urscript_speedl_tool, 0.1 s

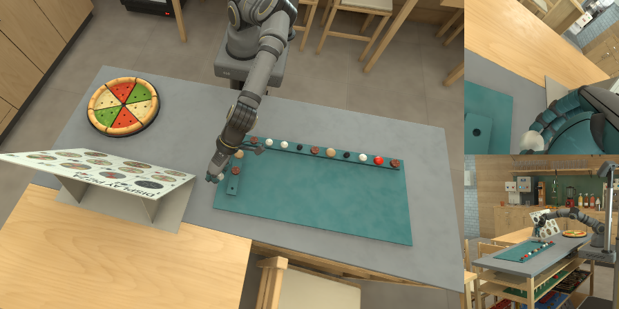R -46 693 248, 0 100 0, -69 0 -72, 17, tips 13 23 104, 18 54 105, 4 52 105. Base. Camera 763, -1 91 42, 100 1 0

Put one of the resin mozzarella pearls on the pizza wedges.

speedl(in_tool([-0.222, 0.033, 0.001, 0.00, 0.00, 0.00]), a=5)
rq_move(246)
set_thumb([0.000, 0.000, 0.000])
set_index([0.000, 0.000, 0.000])
set_middle([0.000, 0.000, 0.000])
set_base([0.000, 0.000, 0.00])
